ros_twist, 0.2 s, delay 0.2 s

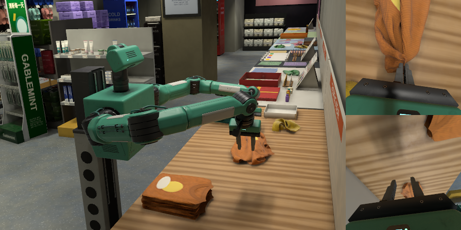R 650 -122 194, 0 36 -93, -100 -1 -1, 40. L 569 527 33, -1 -39 -92, -100 -1 1, 4. Base. Camera 847 -1387 727, -35 89 -30, 94 35 -5

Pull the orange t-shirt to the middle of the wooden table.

right_twist: {linear: {x: 0.000, y: 0.000, z: 0.000}, angular: {x: 0.00, y: 0.00, z: 0.00}}
right_gripper: {position: 0.040}
left_twist: {linear: {x: -0.001, y: -0.002, z: 0.000}, angular: {x: 0.00, y: 0.00, z: 0.00}}
left_gripper: {position: 0.006}
cmd_vel: {linear: {x: 0.000, y: 0.000}, angular: {z: 0.00}}
